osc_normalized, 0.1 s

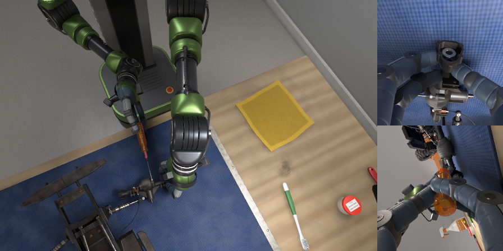R 579 -157 59, 98 -15 -12, -7 29 -95, 1, tips 0 -10 144, 12 -1 143, -12 17 145. L 745 -137 28, -15 -28 -95, 98 -14 -12, 9, tips 0 20 144, 12 -9 144, -12 -4 145. Camera 847 -165 722, -30 21 -93, 44 90 6

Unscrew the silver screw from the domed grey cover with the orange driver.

[-0.005, -0.002, 0.001, -0.038, 0.000, 0.000, 1.00, 0.000, 0.000, 0.000, 0.000, 0.000, 0.000, 0.000, 0.000, 0.000, 0.000, 0.000, 0.000, 0.000, 0.000, 0.000, 1.00, 0.000, 0.000, 0.000, 0.000, 0.000, 0.000, 0.000, 0.000, 0.000]
